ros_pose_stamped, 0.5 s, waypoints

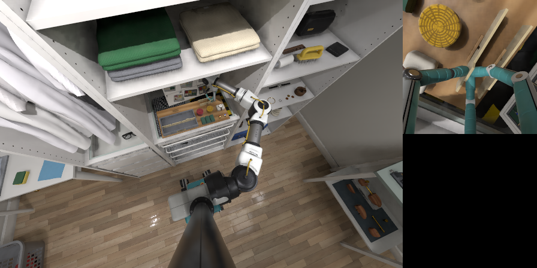R 666 -328 113, 0 0 -100, 100 -2 0, 0, tips 0 -8 198, 3 4 199, -4 4 198. Base. Camera 42 -28 1027, 37 -12 -92, -33 -95 0
pose: {position: {x: 0.6658, y: -0.3280, z: 0.1127}, orientation: {x: 0.713, y: 0.701, z: -0.002, w: 0.001}}
gripper: {position: 0.0000}
thumb: {thumb_x: 0.0000, thumb_y: -0.0076, thumb_z: 0.1983}
index: {index_x: 0.0032, index_y: 0.0036, index_z: 0.1987}
middle: {middle_x: -0.0044, middle_y: 0.0038, middle_z: 0.1979}
base: {forward: 0.0000, left: 0.0000, turn_left: 0.000}

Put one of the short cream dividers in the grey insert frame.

pose: {position: {x: 0.6570, y: -0.2615, z: 0.1727}, orientation: {x: 0.610, y: 0.792, z: 0.001, w: 0.000}}
gripper: {position: 0.0272}
thumb: {thumb_x: 0.0000, thumb_y: 0.0133, thumb_z: 0.1894}
index: {index_x: -0.0218, index_y: -0.0123, index_z: 0.1847}
middle: {middle_x: 0.0194, middle_y: -0.0113, middle_z: 0.1851}
base: {forward: 0.0003, left: -0.0001, turn_left: 0.000}
